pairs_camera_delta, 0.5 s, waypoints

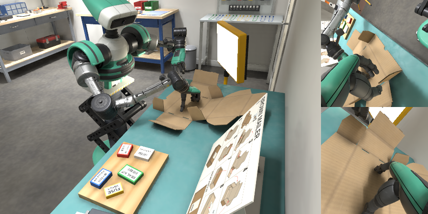R 150 -13 1155, 12 83 54, 69 -46 56, 96, tips 14 -18 119, 23 106 124, 6 106 125, -10 40 66, -21 39 60. L 115 -182 1247, 38 78 50, 50 -62 60, 28, tips 15 -25 124, 24 -68 125, 7 -68 125, -10 -41 65, -22 -39 59. Base. Camera 616, -5 -85 -53

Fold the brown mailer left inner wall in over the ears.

R: position x=+0 y=+19 z=+5 rotation rx=-1.3 ry=-0.6 rz=+2.5 grip=-1 thumb thumb_x=+3 thumb_y=+3 thumb_z=+1 index index_x=+0 index_y=+0 index_z=+0 middle middle_x=-2 middle_y=-16 middle_z=+2 ring ring_x=+0 ring_y=+1 ring_z=+0 little little_x=+0 little_y=+0 little_z=+0 | L: position x=-3 y=+46 z=+31 rotation rx=+0.4 ry=-0.4 rz=+0.5 grip=-1 thumb thumb_x=+0 thumb_y=+1 thumb_z=+0 index index_x=+0 index_y=+0 index_z=+0 middle middle_x=+0 middle_y=+0 middle_z=+0 ring ring_x=+0 ring_y=+0 ring_z=+0 little little_x=+0 little_y=+0 little_z=+0 | base forward=+0 left=+0 turn_left=+0.0
